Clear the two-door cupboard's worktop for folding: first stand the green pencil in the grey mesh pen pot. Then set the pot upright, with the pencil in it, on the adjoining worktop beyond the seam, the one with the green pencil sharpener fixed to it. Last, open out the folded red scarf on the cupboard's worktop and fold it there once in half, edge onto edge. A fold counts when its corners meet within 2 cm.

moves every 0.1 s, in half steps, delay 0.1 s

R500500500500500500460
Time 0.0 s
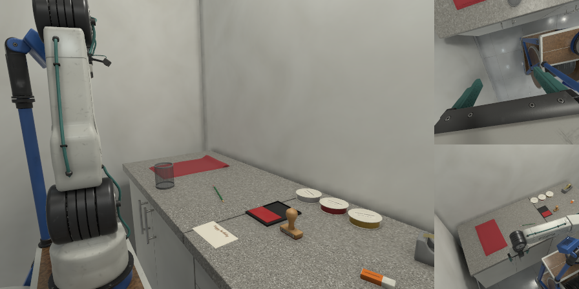C511 R375503511500600500551500414110

R524512499498492501460
R563534501494480502460
R588546502492474503500
R594550503492472503500
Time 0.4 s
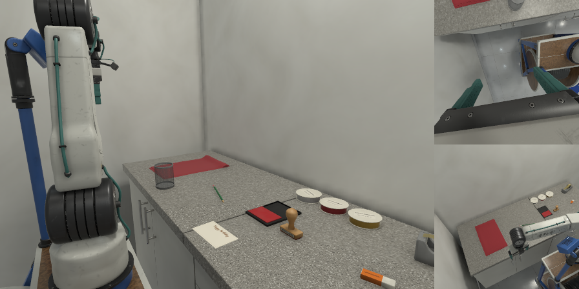C511 R383508511499600497559498420109

R593548501492472503460
R593548501492472503475
R594548503493472500500
R593550501493472500500
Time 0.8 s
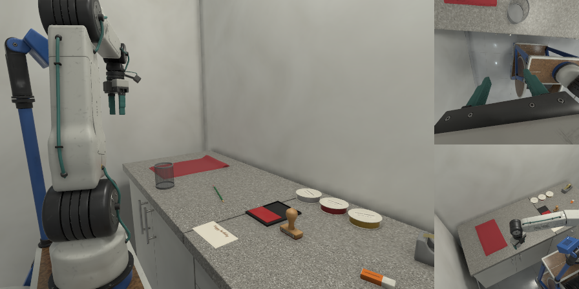C511 R404519511497600491575496434061

R591550502492472503500
R593548501492472503500
R594548503491472502500
R594548503491472502500
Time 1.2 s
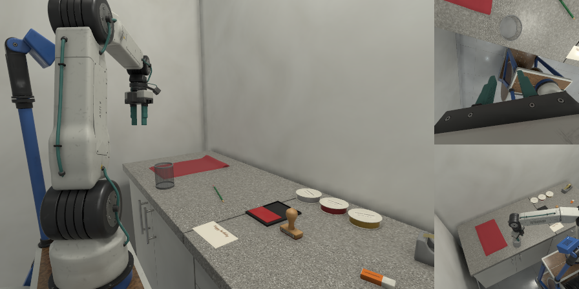C511 R422529512497599485586495450045

R591550502494472502500
R593550501494472502500
R594548503491472502500
R594548503491472502500
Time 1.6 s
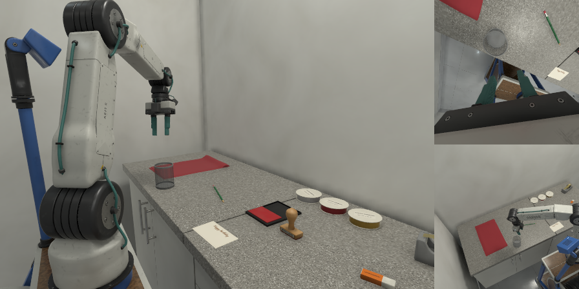C511 R446541512499598478596495473045

R594548503492472503500
R593548501494472502500
R594548503494472502500
R594548503491470502500
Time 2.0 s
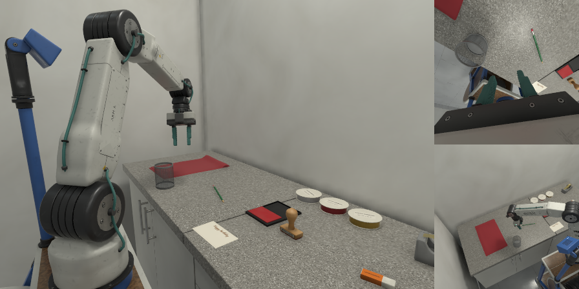C511 R464551513501596473600496491045

R594550503491472502500
R591548502494472502500
R584556503494476502500
R570566503496482501500
